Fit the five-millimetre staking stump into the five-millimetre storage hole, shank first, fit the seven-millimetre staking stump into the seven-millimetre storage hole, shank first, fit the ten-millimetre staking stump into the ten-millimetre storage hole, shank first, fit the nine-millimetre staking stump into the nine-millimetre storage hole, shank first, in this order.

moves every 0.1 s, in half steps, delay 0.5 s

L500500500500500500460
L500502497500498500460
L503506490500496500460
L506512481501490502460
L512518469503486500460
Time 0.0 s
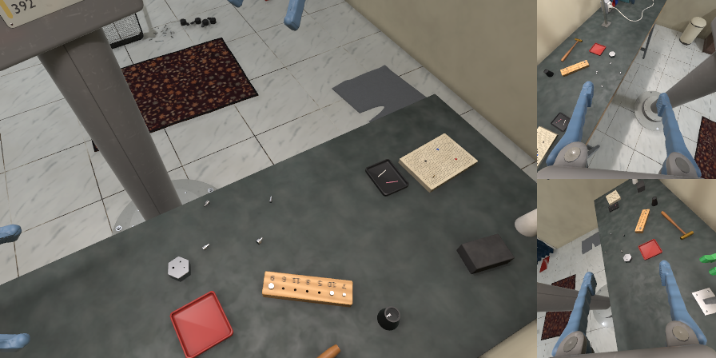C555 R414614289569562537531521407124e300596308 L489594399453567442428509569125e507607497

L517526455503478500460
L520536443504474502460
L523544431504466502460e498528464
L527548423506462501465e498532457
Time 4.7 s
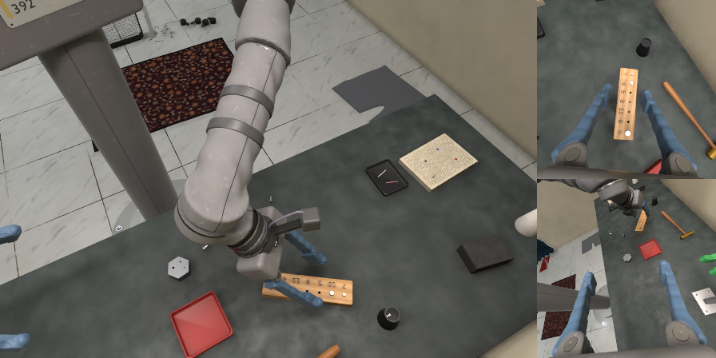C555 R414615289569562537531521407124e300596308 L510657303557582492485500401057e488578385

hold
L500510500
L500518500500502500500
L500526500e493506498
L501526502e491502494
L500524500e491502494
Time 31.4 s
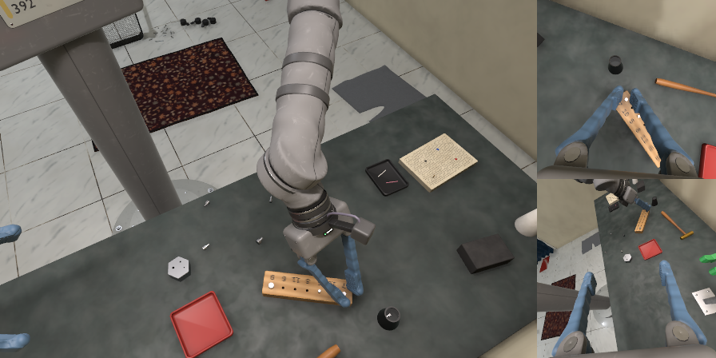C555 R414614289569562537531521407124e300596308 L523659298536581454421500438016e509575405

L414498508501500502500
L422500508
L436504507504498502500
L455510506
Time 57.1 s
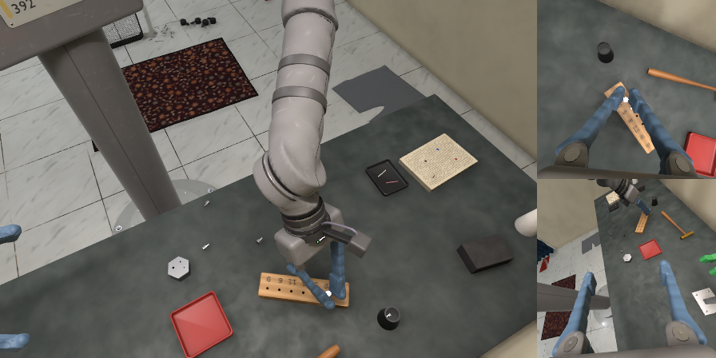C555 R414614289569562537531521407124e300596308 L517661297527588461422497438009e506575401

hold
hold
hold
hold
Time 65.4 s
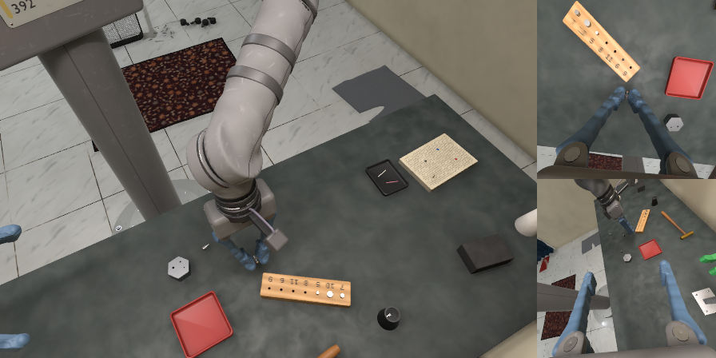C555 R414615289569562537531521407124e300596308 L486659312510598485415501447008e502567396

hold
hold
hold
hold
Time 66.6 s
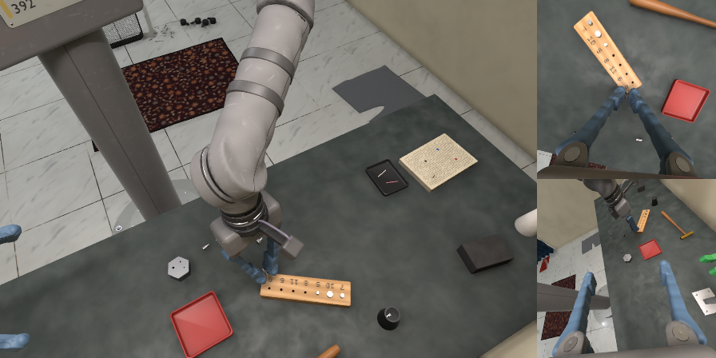C555 R414615289569562537531521407124e300596308 L489661309513598484421500439008e501569395

hold
hold
hold
hold
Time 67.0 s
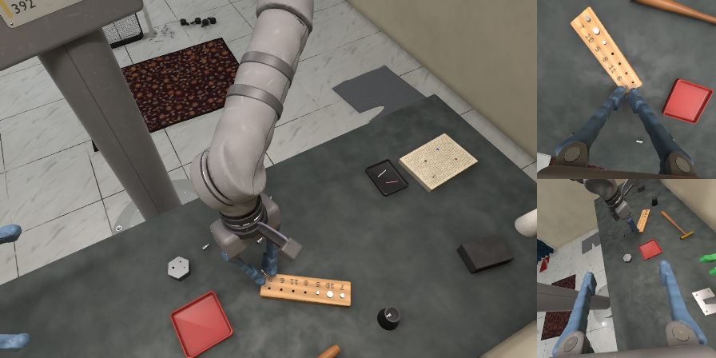C555 R414615289569562537531521407124e300596308 L488663309513598484421500439008e501570395

hold
hold
hold
hold
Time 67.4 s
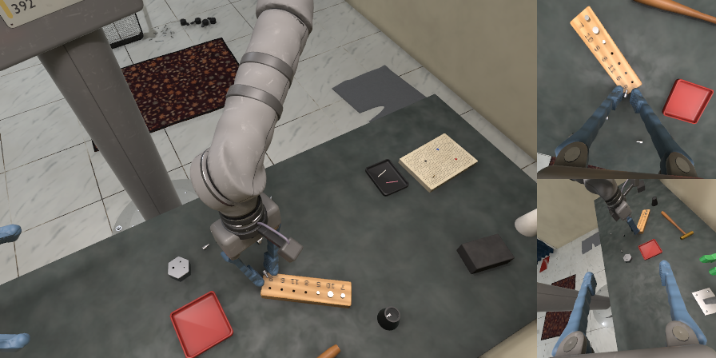C555 R414614289569562537531521407124e300596308 L488663309513598484421500439015e501570395

hold
L500496500500500500504
L500490500
L500480500
L500474500499506498500
L500474500500522493500
L500478500499544486500
L500484500497572475500
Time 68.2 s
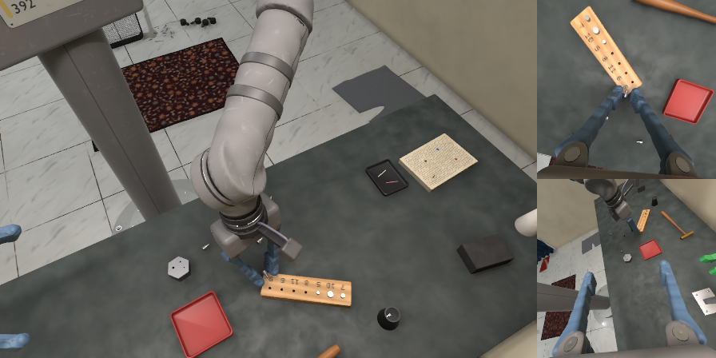C555 R414615289569562537531521407124e300596308 L488662309513598484421500439016e501569395

L500494500497594465500
L498498501498608460500
L498500501501614457500
L500500503505614456500
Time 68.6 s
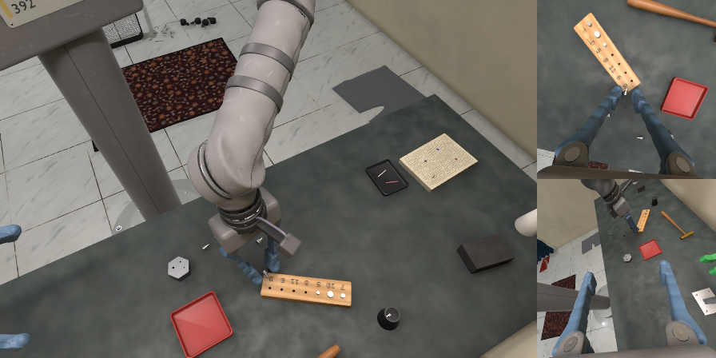C555 R414614289569562537531521407124e300596308 L488658309514597482416502445019e502566396

L500502503510612453500e498460501
L500500503515610449500
L500500503518610447500
L500500503520608443500e486470491
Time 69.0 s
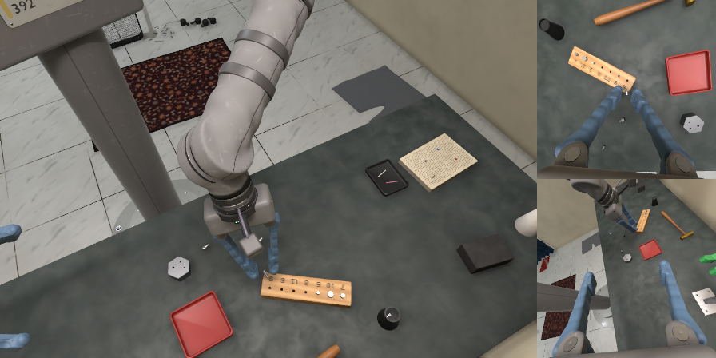C555 R414615289569562537531521407124e300596308 L488657309521593470402522500019e504560398

L500502503522608442500e488478491
L500502503522606439500e491486494
L500502503524606438500e495490496
L500502503525604437500e496494498
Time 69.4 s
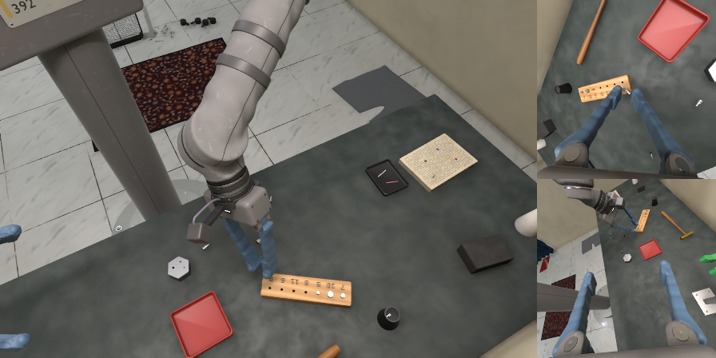C555 R414615289569562537531521407124e300596308 L488657309524589460436545562019e503553398

L500500503524600435500e499498498
L500502503524594438500e499502498
L500506503522584442500e500506500
L498514501516564458500e503514500
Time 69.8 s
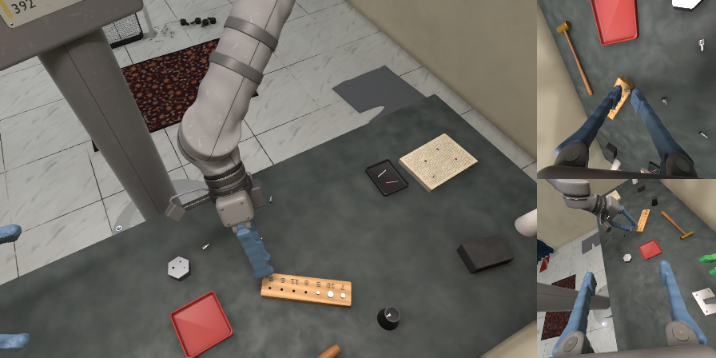C555 R414615289569562537531521407124e300596308 L488657310527585454507546589019e502550397

L498520501511542472500e507524502
L500524500505520486500e506528501
L500524500e504526499
L500520500
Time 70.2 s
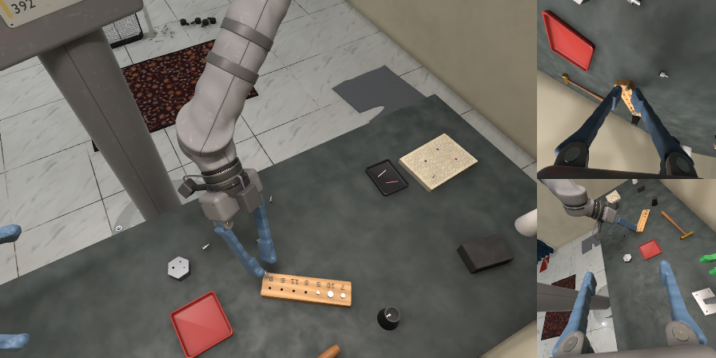C555 R414614289569562537531521407124e300596308 L488657310530581449570517569019e501550397

L500516500500500500500
L500510500
L500506500500500500488
hold
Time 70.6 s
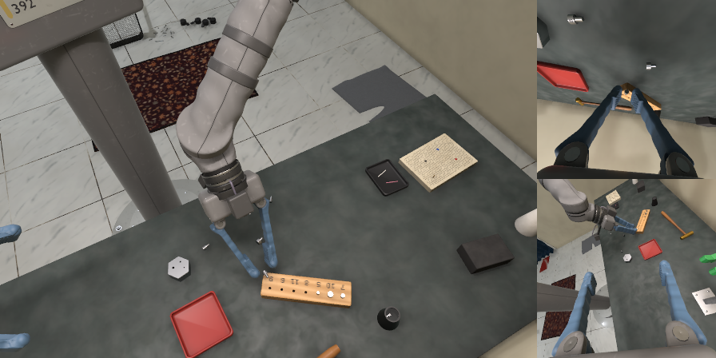C555 R414614289569562537531521407124e300596308 L488661310530579447587500549019e502554397

hold
hold
hold
hold
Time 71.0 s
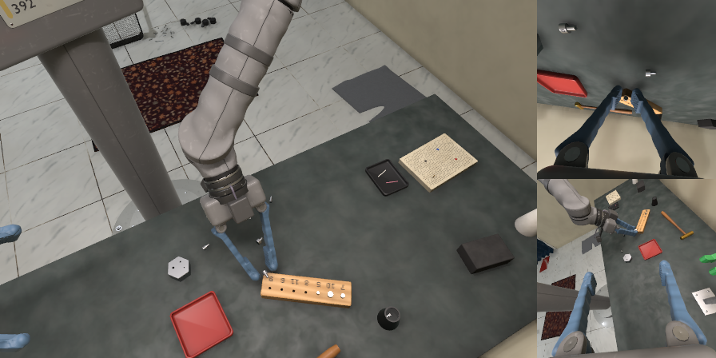C555 R414615289569562537531521407124e300596308 L488664310530579446587500549019e502556396

hold
hold
L500498500
L500494500
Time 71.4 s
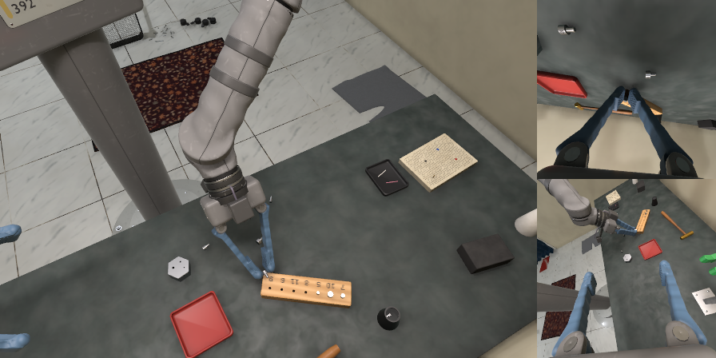C555 R414614289569562537531521407124e300596308 L488664310530579446587500549008e502556396

L500486500
L500480500
L502470499497496502500
L500466497494490509500
L501468494485474523500
L503476490475456541500
L503486488465438560500
L504492485457426574500
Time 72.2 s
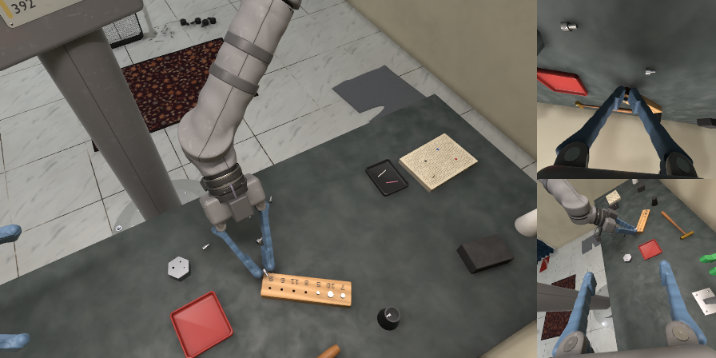C555 R414614289569562537531521407124e300596308 L488661310530579446587500549008e503554397

L505494484456420582500
L505496484458418588500
L507496482460420591500
L507496482464422593500
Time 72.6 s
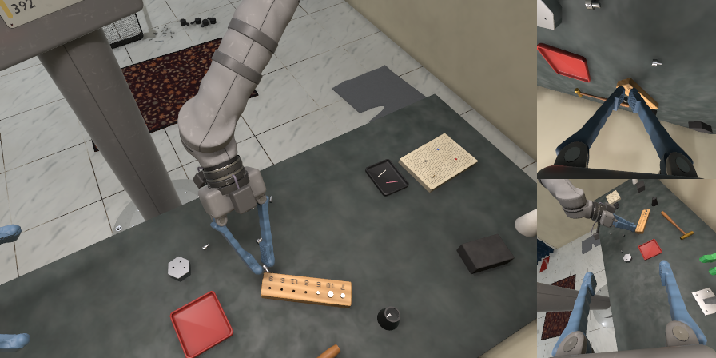C555 R414614289569562537531521407124e300596308 L488656309527578444574520564008e508557403

L507496482468424595500e508594561
L504496482472426600500e499590556
L504496485476428602500e492586550
L504496485481430603500
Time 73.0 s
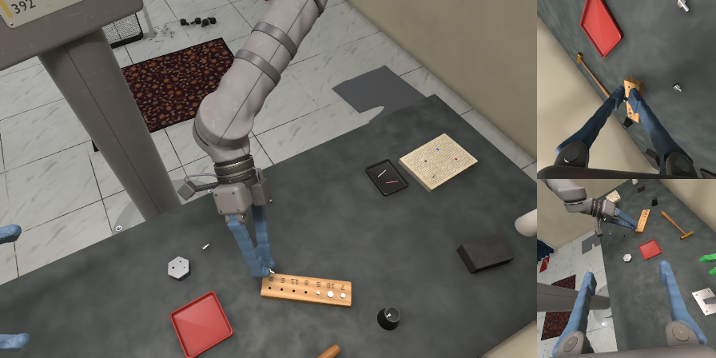C555 R414614289569562537531521407124e300596308 L488655306518574436515562577008e516576416

L504498485486436599500
L504500485489442593500
L504504489491456572500
L502510493494470549500
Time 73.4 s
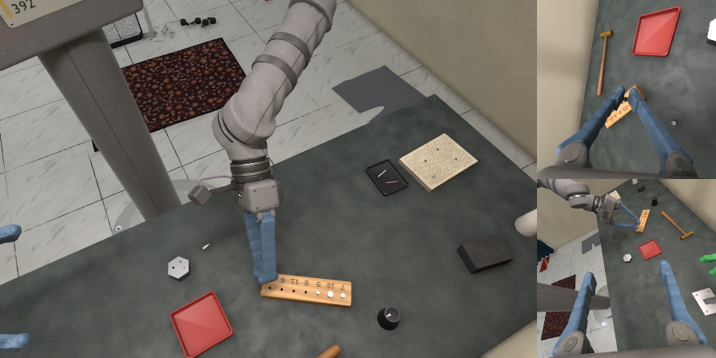C555 R414614289569562537531521407124e300596308 L489654303507570429443561554008e516592426

L499514496496486525500
L500516497
L499516498
L500510500
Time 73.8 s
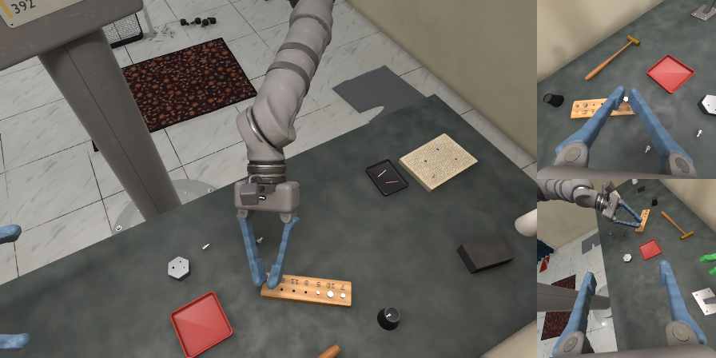C555 R414615289569562537531521407124e300596308 L490654300495564424403515519008e513604431

hold
L500502500
hold
hold
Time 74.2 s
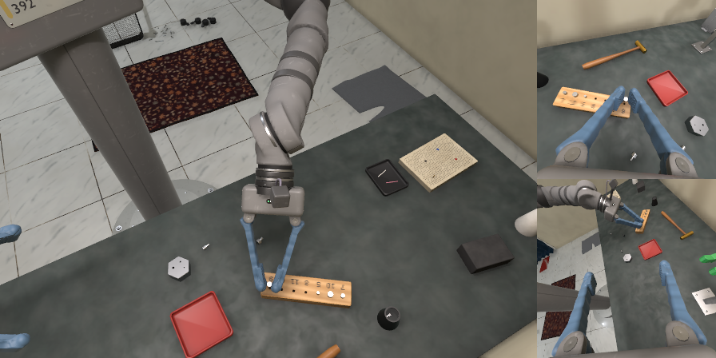C555 R414615289569562537531521407124e300596308 L491656300492562422400500510008e511608432

hold
hold
hold
L500502503
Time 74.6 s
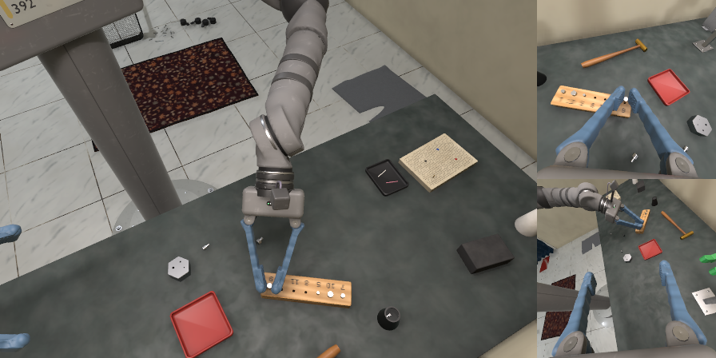C555 R414614289569562537531521407124e300596308 L490657300492562422400500510008e511608432

L501506504
hold
L501506502
L500506500
hold
L500504500
L500504500
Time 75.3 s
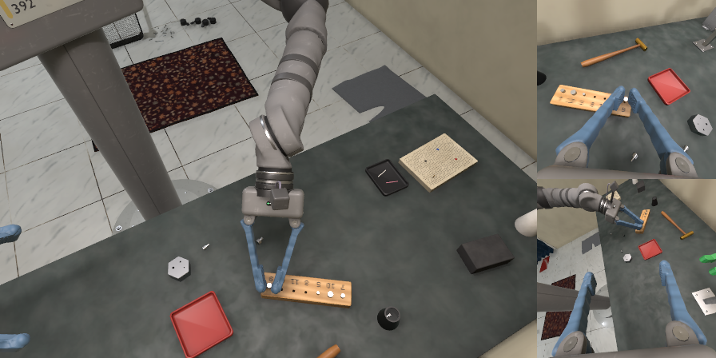C555 R414614289569562537531521407124e300596308 L490658300492562422400500510008e511609433

hold
hold
hold
hold
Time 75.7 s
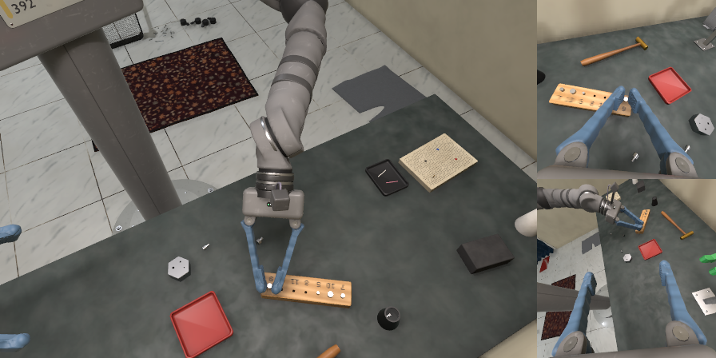C555 R414615289569562537531521407124e300596308 L490659300492562422400500510008e511609433

L500502500
hold
L500504500500498500508
hold
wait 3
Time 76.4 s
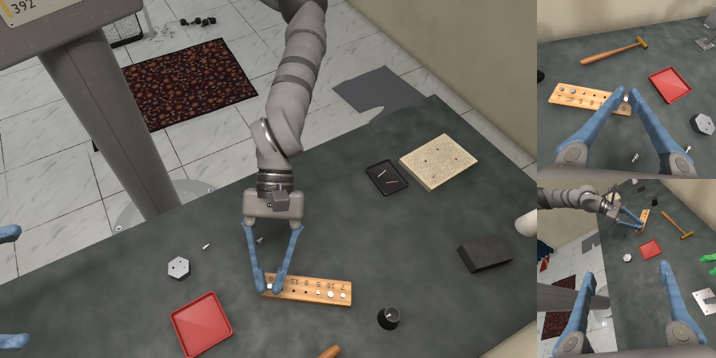C555 R414614289569562537531521407124e300596308 L490659300492562422400500510008e511609433

hold
hold
hold
L500496500
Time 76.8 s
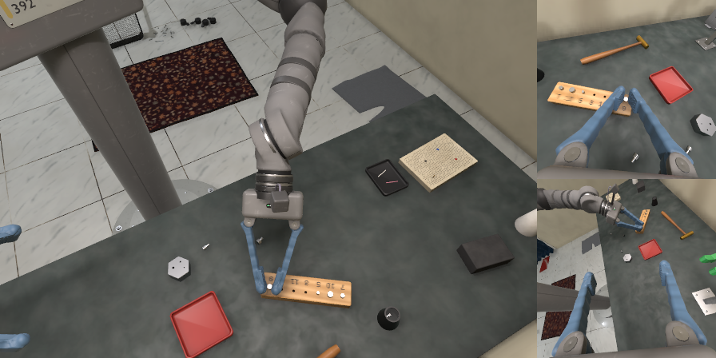C555 R414614289569562537531521407124e300596308 L490660300493562422400500509015e510610433

L500492500
L501482502
L504472505500500500540
L509460516503502500540
L514452529504502499540
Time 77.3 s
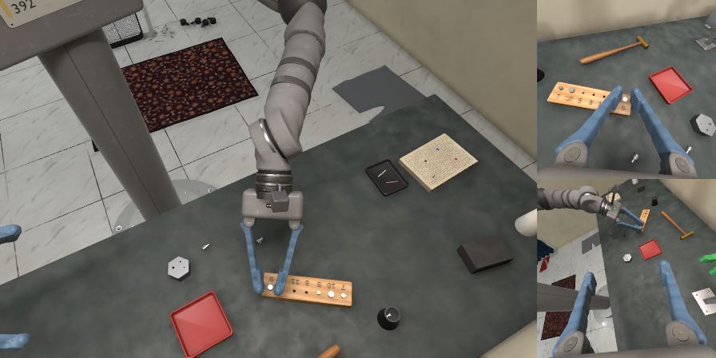C555 R414614289569562537531521407124e300596308 L490660300493562422400500509016e510610433

L527442550509500498540e539446536
L535436568512500499539
L545430581514500499500
L548430592516502501500
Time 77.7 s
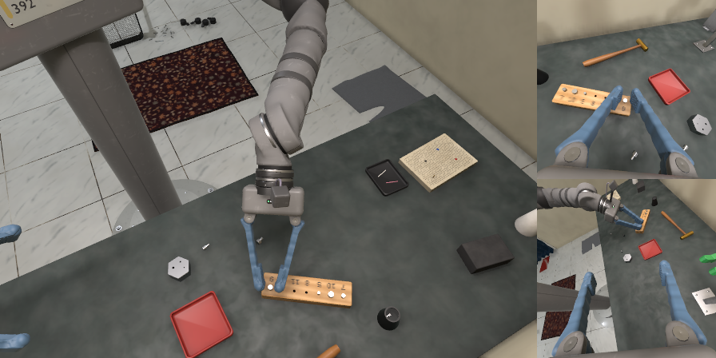C555 R414614289569562537531521407124e300596308 L491655301493562422400500509016e512608434

L549426593517502500500
L549428593517500500500
L546434586516500498500
L540442575514500499500
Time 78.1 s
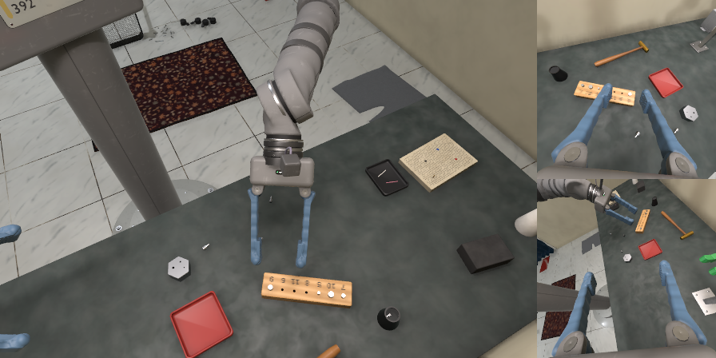C555 R414614289569562537531521407124e300596308 L497644312494567426400501509060e519598442

L529456556510502500500
L518470539
L510486520
L506494508503500500500
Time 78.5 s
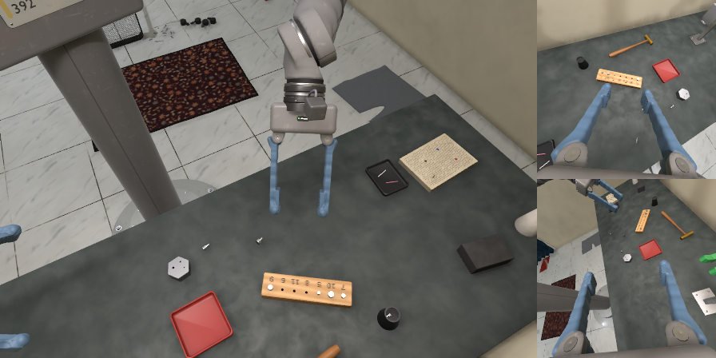C555 R414614289569562537531521407124e300596308 L506631328494573432400501509060e524586455

hold
L500500500
hold
hold
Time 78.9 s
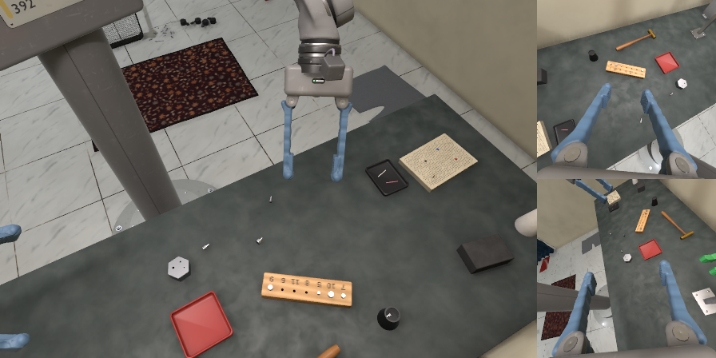C555 R414614289569562537531521407124e300596308 L510625337494576435400500509060e526580461

hold
hold
hold
hold
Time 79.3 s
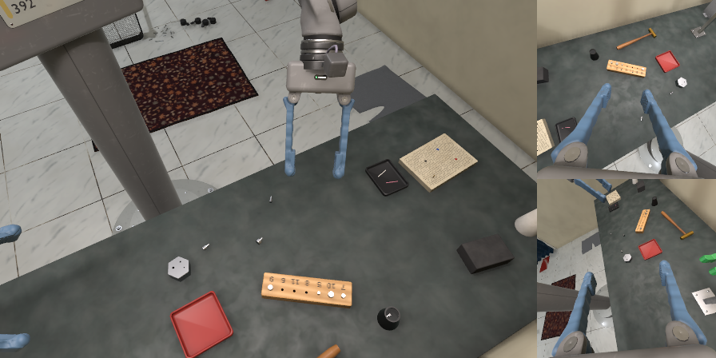C555 R414614289569562537531521407124e300596308 L510625337494577436400500509060e526580461

hold
hold
hold
hold
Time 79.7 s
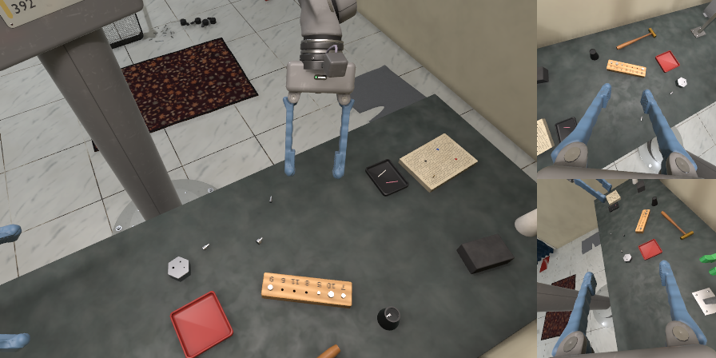C555 R414614289569562537531521407124e300596308 L510625337494577436400500509060e526580461

hold
hold
hold
hold
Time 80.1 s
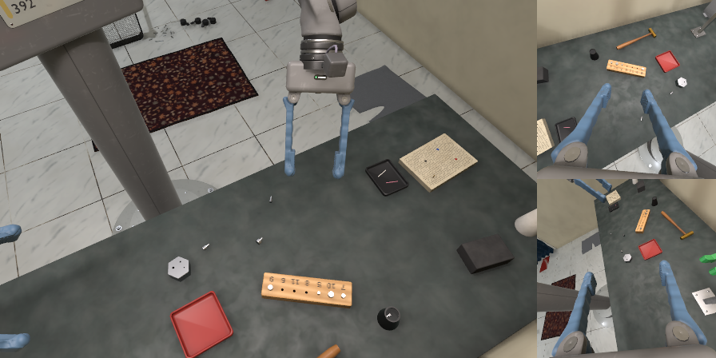C555 R414614289569562537531521407124e300596308 L510625337494577436400500509060e526580461

done
